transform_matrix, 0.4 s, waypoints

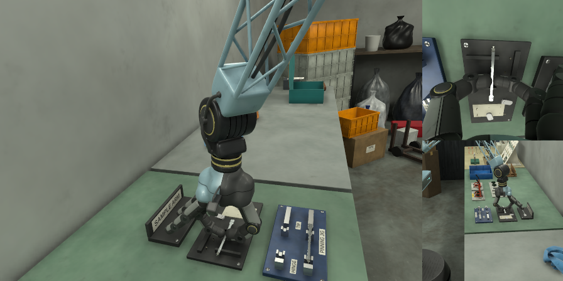R 734 3 19, 8 1 -100, 99 14 8, 1, tips 0 -13 158, 30 121 160, 0 11 160, -30 123 159. Camera 494 440 440, 47 -81 -36, -88 -48 -8
matrix: -0.140 0.987 0.076 0.734 0.990 0.140 0.008 0.003 -0.003 0.076 -0.997 0.019; gripper: 0.001; thumb: 0.000 -0.013 0.158; index: 0.030 0.121 0.160; middle: 0.000 0.011 0.160; ring: -0.030 0.123 0.159

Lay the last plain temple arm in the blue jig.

matrix: -0.140 0.987 0.076 0.734 0.990 0.140 0.008 0.003 -0.003 0.076 -0.997 0.029; gripper: 0.000; thumb: 0.000 -0.009 0.156; index: 0.030 0.122 0.159; middle: 0.000 0.005 0.157; ring: -0.030 0.122 0.159
